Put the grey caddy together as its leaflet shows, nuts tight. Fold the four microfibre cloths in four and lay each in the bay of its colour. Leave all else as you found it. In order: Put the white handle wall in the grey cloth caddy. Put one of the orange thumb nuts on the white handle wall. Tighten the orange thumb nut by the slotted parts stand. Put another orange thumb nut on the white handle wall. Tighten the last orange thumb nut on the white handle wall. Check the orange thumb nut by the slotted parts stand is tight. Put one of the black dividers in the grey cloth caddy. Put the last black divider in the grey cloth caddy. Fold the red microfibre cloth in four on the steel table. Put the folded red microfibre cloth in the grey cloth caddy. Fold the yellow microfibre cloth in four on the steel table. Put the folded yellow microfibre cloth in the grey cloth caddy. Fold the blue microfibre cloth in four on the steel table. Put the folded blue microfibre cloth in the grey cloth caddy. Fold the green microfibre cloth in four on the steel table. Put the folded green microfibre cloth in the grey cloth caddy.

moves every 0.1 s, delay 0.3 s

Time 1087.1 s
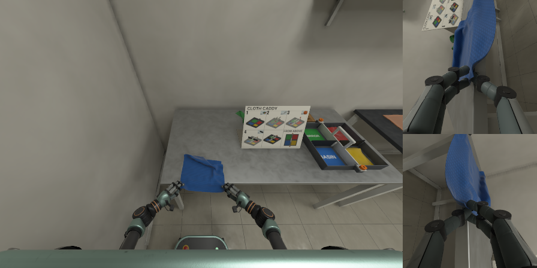C549 R534696318432523570500405531000t500494646i512503647m488500646e569631217 L470696320566522571501595470000t500509647i512492649m488493648e434631218 E500549

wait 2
Rt500516491i500486493m500490495
R500500499t500511494i500492495m500495497
Rt500496498i500506498m500509500
R500501499t500499499i500503499m500506500
Rt500489500i500512500m500514500
Rt500486501i500514501m500513501
R500500500t500489500i500511500
Rt500496500i500505500m500505500
hold
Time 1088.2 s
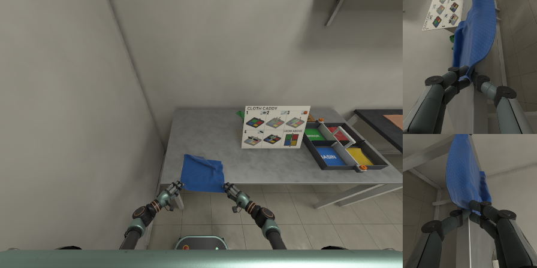C549 R534696318432523570500405531004t500488645i512510646m488510646e569631217 L470696320566522571501595470000t500509647i512492649m488493648e434631218 E500549

Ri500499500
Rt500502500i500498500m500498500
R498499499t500502499i500498499
R496499499t500501500i500499500m500499500
R495498500t500502500i500499500m500499500
R495498500t500506498i500495499m500495498
